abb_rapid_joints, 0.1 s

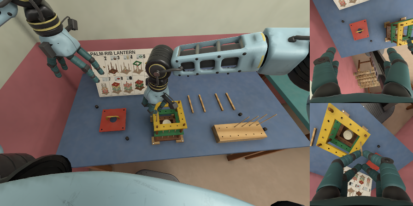R joints 108 8 -108 100 -74 68 127, 382 60 290, -1 7 -100, -76 64 5, 1, tips 19 -7 131, 19 10 131, -19 8 131, -19 -6 131. L joints 103 76 -79 119 -75 109 -44, 382 311 434, 0 0 -100, 0 -100 0, 112, tips 19 66 131, 19 -66 131, -19 -66 131, -19 66 131. Torso joints 813. Base. Camera 123 14 720, 54 9 -84, 17 -98 0
T_ROB_R: MoveAbsJ [107.7,7.8,-108.1,99.6,-74.1,68.3,126.7], vmax, fine, tool0;
T_ROB_R: g_MoveTo 1.3;
T_ROB_R: Set_thumb [18.6,-7.4,131.0];
T_ROB_R: Set_index [18.6,10.1,131.2];
T_ROB_R: Set_middle [-18.6,7.8,130.8];
T_ROB_R: Set_ring [-18.6,-6.1,130.9];
T_ROB_L: MoveAbsJ [103.1,75.6,-78.5,118.6,-75.0,109.4,-44.1], vmax, fine, tool0;
T_ROB_L: g_MoveTo 111.7;
T_ROB_L: Set_thumb [18.6,66.1,131.0];
T_ROB_L: Set_index [18.6,-66.1,131.0];
T_ROB_L: Set_middle [-18.6,-66.1,131.0];
T_ROB_L: Set_ring [-18.6,66.1,131.0];
Set_torso [812.8];
Set_base [0.0,0.0,0.0];

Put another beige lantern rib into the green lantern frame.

T_ROB_R: MoveAbsJ [106.3,7.4,-109.6,99.6,-75.9,66.6,127.2], vmax, fine, tool0;
T_ROB_R: g_MoveTo 0.0;
T_ROB_R: Set_thumb [18.6,-4.8,129.9];
T_ROB_R: Set_index [18.6,6.2,129.5];
T_ROB_R: Set_middle [-18.6,5.4,130.9];
T_ROB_R: Set_ring [-18.6,-4.3,130.5];
